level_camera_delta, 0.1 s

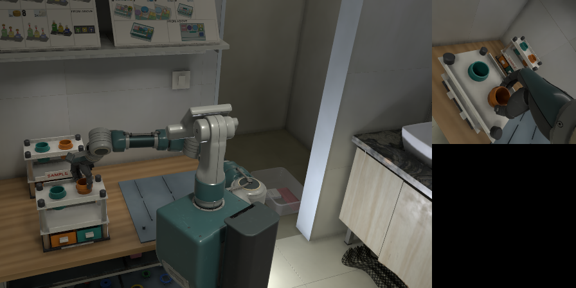R -399 868 1282, 3 100 1, -75 2 66, 42, tips 15 16 125, 24 73 125, 5 73 125, -10 43 56, -22 42 51. Base. Camera 1092, 4 47 88, 100 -7 0

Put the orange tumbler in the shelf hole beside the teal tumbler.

R501514500500500500486t501516498i499492499m500493498r500500500l501499501 B500500500
